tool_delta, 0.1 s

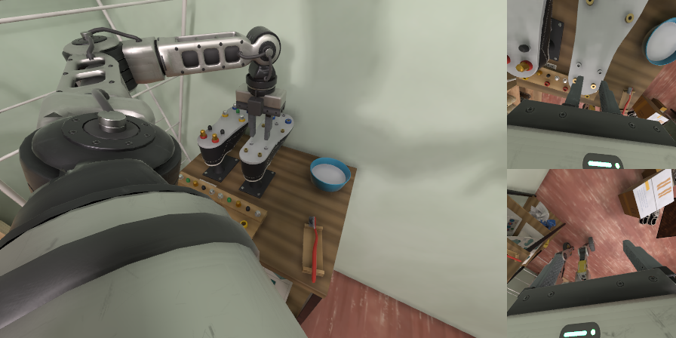R 431 268 -130, 0 100 0, 53 0 -85, 110. L 18 321 472, 0 100 1, 93 0 -37, 30. Base. Head 58 44. Camera 531, 0 69 72, 100 0 0

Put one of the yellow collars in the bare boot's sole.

R500500500 L451506509500499500500 B500500500
